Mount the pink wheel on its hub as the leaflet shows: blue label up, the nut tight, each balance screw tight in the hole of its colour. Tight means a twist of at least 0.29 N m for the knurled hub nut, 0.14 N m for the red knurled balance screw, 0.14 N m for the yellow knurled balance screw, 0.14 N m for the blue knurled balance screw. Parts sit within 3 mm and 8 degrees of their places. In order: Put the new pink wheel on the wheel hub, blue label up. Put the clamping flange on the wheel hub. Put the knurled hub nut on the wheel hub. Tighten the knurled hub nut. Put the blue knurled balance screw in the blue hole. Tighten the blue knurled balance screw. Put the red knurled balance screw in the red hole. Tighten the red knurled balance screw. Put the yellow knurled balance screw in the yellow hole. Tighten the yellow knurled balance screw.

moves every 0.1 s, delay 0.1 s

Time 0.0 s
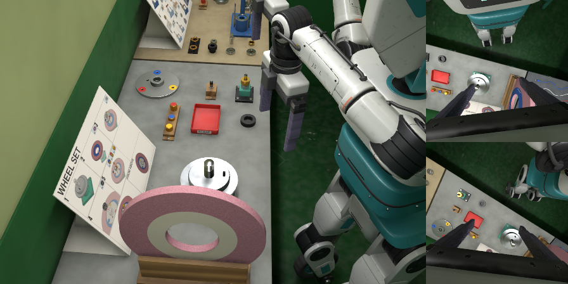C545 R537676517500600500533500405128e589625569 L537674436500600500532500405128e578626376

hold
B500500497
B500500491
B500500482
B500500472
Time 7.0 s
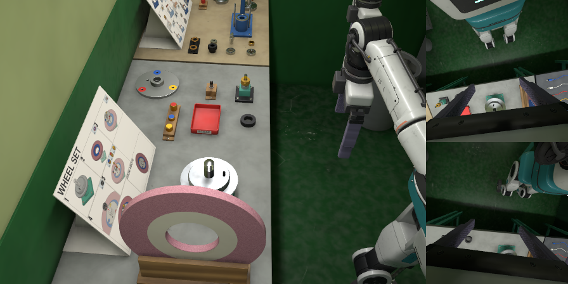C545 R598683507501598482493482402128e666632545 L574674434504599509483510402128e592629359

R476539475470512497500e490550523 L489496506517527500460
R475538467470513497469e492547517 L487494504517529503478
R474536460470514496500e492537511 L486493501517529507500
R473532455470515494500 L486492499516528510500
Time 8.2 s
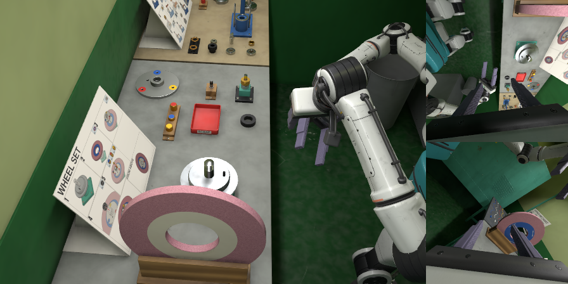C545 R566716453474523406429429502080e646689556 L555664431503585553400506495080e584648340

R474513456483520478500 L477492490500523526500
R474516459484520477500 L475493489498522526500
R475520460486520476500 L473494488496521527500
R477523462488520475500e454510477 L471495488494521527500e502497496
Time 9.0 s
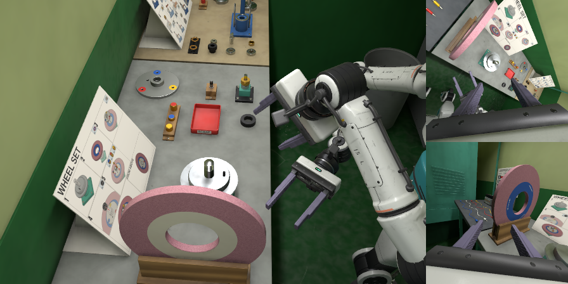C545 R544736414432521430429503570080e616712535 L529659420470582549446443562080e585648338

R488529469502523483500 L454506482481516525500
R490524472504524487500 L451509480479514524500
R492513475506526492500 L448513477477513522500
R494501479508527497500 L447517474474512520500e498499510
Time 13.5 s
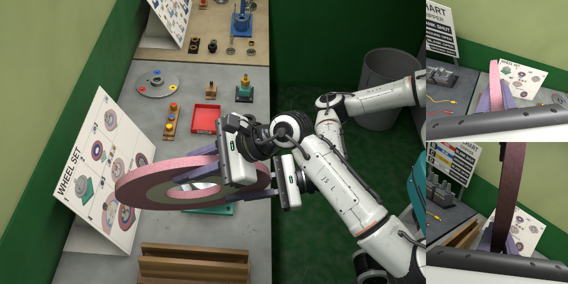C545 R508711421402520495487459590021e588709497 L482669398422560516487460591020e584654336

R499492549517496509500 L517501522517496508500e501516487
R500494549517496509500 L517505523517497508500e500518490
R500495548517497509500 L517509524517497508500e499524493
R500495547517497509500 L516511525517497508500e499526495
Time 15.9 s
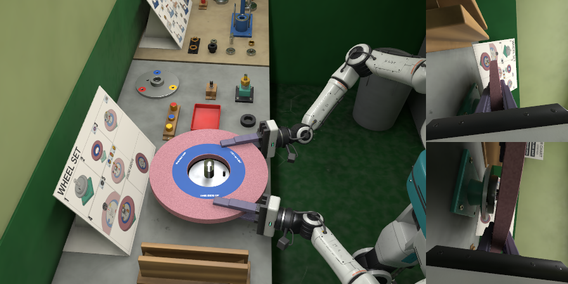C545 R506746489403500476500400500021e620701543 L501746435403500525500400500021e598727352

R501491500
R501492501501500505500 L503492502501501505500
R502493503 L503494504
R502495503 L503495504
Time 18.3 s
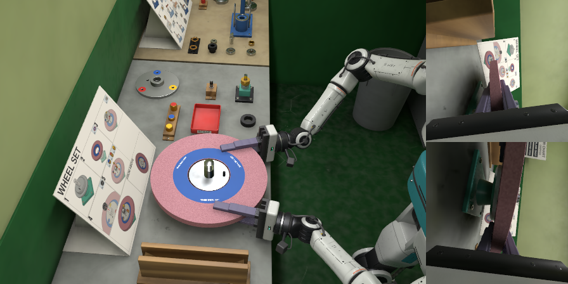C545 R507752490403500476500400500021e619704541 L501752436403500526500400500020e600729355

hold
hold
hold
L501506498
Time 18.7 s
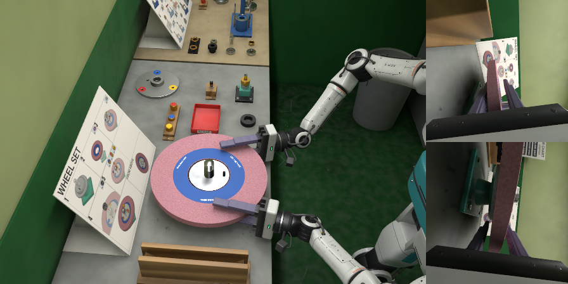C545 R506751490403499476501400500045e618704541 L501751437403499526501400500045e600728356

R503503501 L504505497
R514501503 L515502494e503502489
R528500506 L528501492e508505481
R539499510 L541500489e514510475
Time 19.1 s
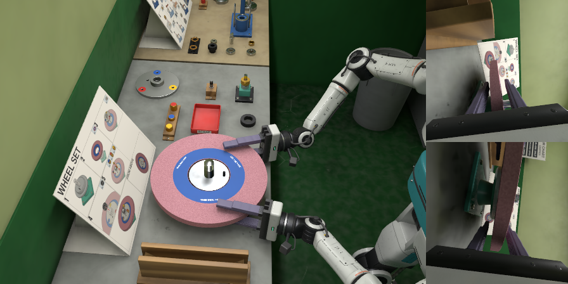C545 R510752491403500476500400500045e620704542 L505752435403500526500400500045e600729354

R546498511 L548499487e518511473
R549495511 L552497485e520510472
R545490508498500501500 L551495483e520508473
R521471495492500504500 L533488482502499502500e514503477
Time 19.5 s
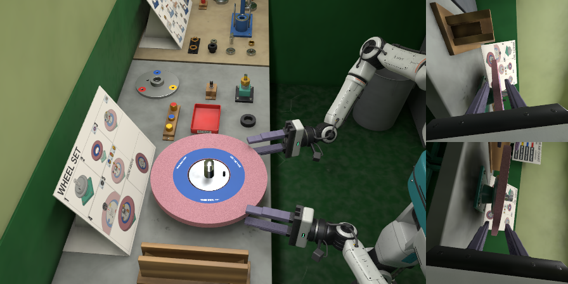C545 R530751496403501476499400500045e631698550 L527751429403501526499400500045e607733342

R495452482486499506500 L511481481503499503500
R482444475484499506500 L499478480503499504500
R479436469484498507500 L497475480503499504500
R473420459481496510500 L497472478503499504500
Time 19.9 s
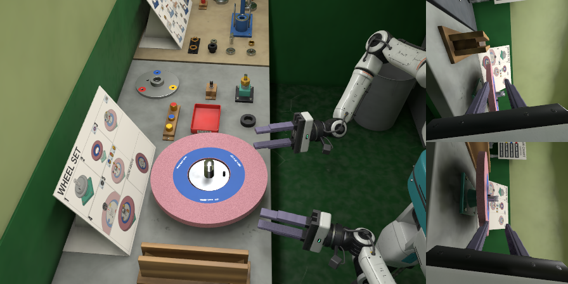C545 R533737493402495478501401516047e636694553 L532743422403496525504400497045e611732333

R469424449480493509500e473501491 L496472473503499504500
R478446459483492501500 L496468472503500505500
R487452463484490497500 L500460477503500506500e500483475
R488468455488486490500 L501455474502500508500e500481474
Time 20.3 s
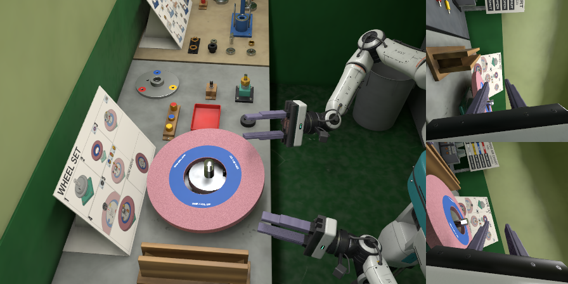C545 R523710476405484473505408538045e628692550 L531732411403490524509401493045e612727323

R486487446493480484540 L500454470501500509500e503479472
R489509447499476480540 L499458473499500509500
R495529455505474479540 L498464478498500509500
R505539466509472480540 L497473481497500508500
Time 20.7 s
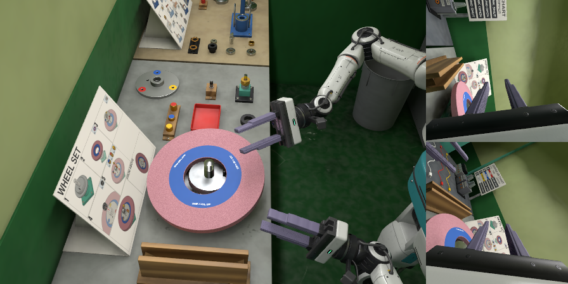C545 R518704455414499450474415546047e620688548 L531712400405478524520402492045e613718311

R514540476511471482519 L495480483496499507500
R524535488514470486500 L494484486496499507500
R532530497515470489500 L493487487496499506500
R540524507517470491500 L494488487497499504500
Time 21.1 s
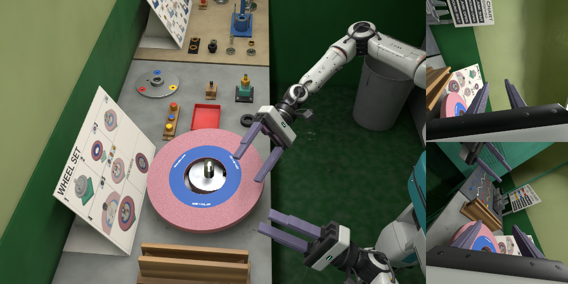C545 R525721443451532419437423508088e614682545 L529702392409468525532405498045e615713305

R545519514519470493500 L494488487497499504500
R546515522521471495500 L495488488497499504500
R545512529523473497500e497477498 L496488488498499503500e503496496
R542508537526475498500 L498487488499499503500e502489493
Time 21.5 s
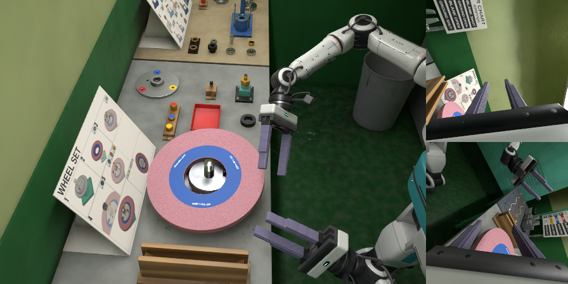C545 R544729451491558419438433459088e612676545 L526697386410464525538407503045e617709302

R538505544528476500500 L499485488499499503500
R530501550529479502500 L500483488499499503500
R523496554531482504500 L501484488500499502500
R514488555532485506500 L502482488500500503500
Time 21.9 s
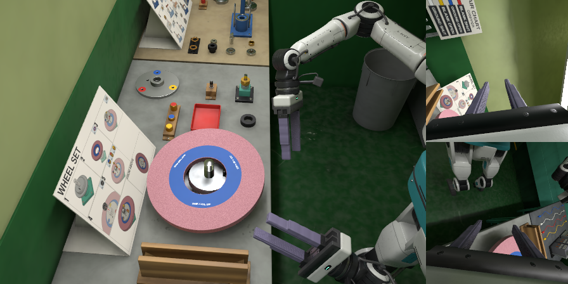C545 R557730467510583445456454423088e613665545 L526691382411461525541409505045e618705298

R506483555531488508500 L503482489500500503500
R500480548528492510500 L504484491501499502500
R497480539523494510500e507482499 L504487493
R497487522514497506500 L502492496500500501500
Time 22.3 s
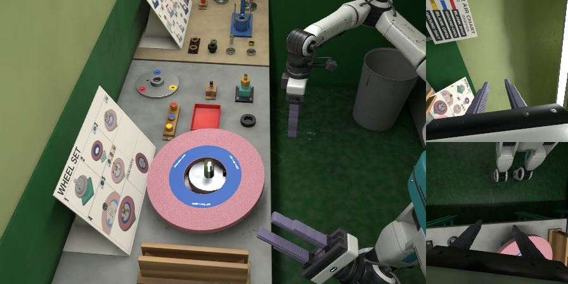C545 R561722492504600492475493403088e616657545 L527683377412458524544410504045e621701295

hold
L499500500
R500501500
hold
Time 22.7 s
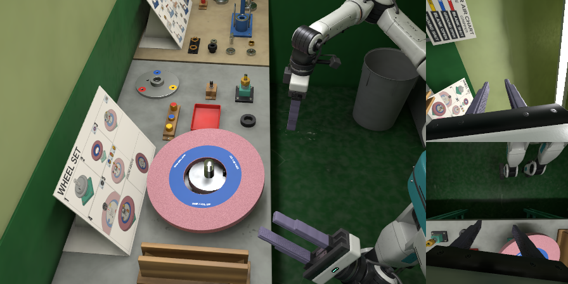C545 R560720496501600500477500403088e617654545 L528682376413457524545411504045e622700294

R500500500
R500500499498504499478
R501500498495511495500
R501501497491518492500
R501501496488524490500
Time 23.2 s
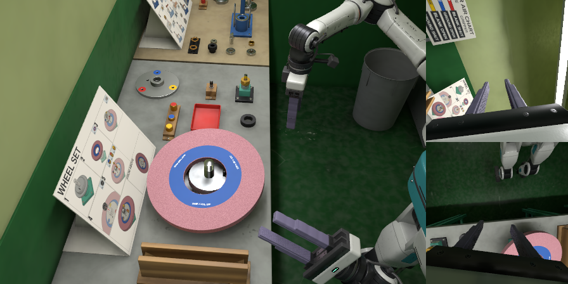C545 R561720495505600494466497406067e617654545 L528682376413457524545411504045e622700294

R502500495487527489500
R502500495486527488500
R501500496485527487500
R500500496485528487500e509508507
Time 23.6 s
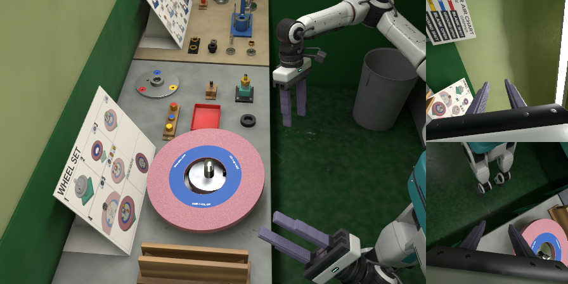C545 R561720493515594470431489429066e618658546 L528682376413457524545411504045e622700294

R500500496486528487500
R501500497486527487500
R500500498485527486500
R499500499484527486500
